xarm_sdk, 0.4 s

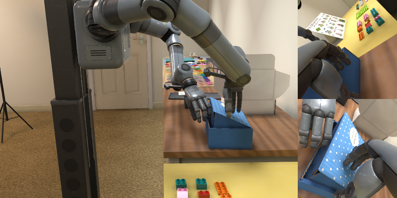R 510 -140 919, -1 -6 -100, 23 97 -6, 52, tips 17 13 123, 27 81 125, 6 82 125, -16 82 121. L 406 -37 863, 20 -20 -96, -26 93 -25, 62, tips 16 -8 123, 27 -86 125, 6 -86 124, -16 -86 121. Base. Camera 297 -1220 1247, -7 97 -25, 100 6 -4
right.set_servo_cartesian([510.3, -140.4, 919.4, -176.6, 0.4, 166.5])
right.set_gripper_position(463)
right.move_thumb(16.6, 12.5, 123.3)
right.move_index(26.6, 80.6, 124.8)
right.move_middle(5.6, 82.1, 124.5)
right.move_ring(-15.7, 82.2, 120.8)
left.set_servo_cartesian([406.2, -37.2, 862.5, -165.5, 7.9, -162.1])
left.set_gripper_position(546)
left.move_thumb(16.5, -7.7, 123.4)
left.move_index(27.1, -85.9, 124.7)
left.move_middle(5.6, -86.0, 124.5)
left.move_ring(-16.1, -85.8, 121.3)
base.move(0.0, 0.0, 0.0)

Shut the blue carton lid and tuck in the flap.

right.set_servo_cartesian([509.8, -140.5, 916.2, -176.2, 0.3, 166.7])
right.set_gripper_position(475)
right.move_thumb(17.3, 13.2, 123.3)
right.move_index(26.6, 83.2, 125.0)
right.move_middle(5.6, 81.8, 124.6)
right.move_ring(-15.6, 82.9, 120.8)
left.set_servo_cartesian([384.9, -34.0, 869.7, -164.1, 9.7, -160.3])
left.move_thumb(16.6, -7.5, 123.4)
left.move_index(26.8, -85.7, 124.6)
left.move_middle(5.6, -86.2, 124.5)
left.move_ring(-16.1, -88.7, 121.1)
